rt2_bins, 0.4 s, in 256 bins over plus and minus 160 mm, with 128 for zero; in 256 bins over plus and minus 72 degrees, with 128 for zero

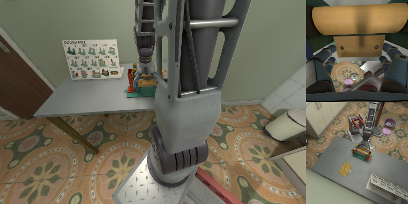R 628 -235 109, 5 -5 -100, -73 -68 0, 108, tips 18 -56 146, 18 68 144, -18 69 147, -18 -69 147. Base. Head -51 47. Camera 291 128 480, 43 -53 -73, -78 -62 0

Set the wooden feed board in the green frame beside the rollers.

0 128 128 127 128 128 128 28 128 117 129 128 140 126 128 128 128 128 128 128 128 128 128 128 128
